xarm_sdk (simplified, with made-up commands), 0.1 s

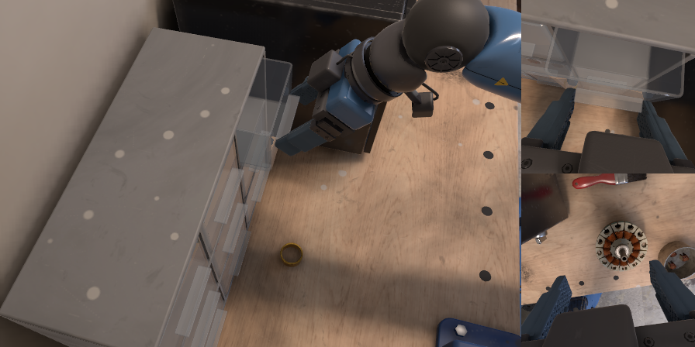R 647 -422 263, 0 0 -100, 0 -100 0, 94. L 816 251 251, 60 0 -80, 0 -100 0, 75. Camera 755 611 737, 15 -48 -87, -97 -26 -3
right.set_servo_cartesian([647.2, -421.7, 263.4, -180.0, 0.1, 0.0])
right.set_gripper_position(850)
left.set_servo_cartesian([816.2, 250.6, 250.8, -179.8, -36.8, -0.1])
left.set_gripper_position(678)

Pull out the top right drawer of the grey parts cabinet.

right.set_servo_cartesian([645.6, -421.9, 264.2, -180.0, 0.0, 0.0])
left.set_servo_cartesian([773.8, 249.5, 251.4, -179.8, -36.8, -0.1])
left.set_gripper_position(543)
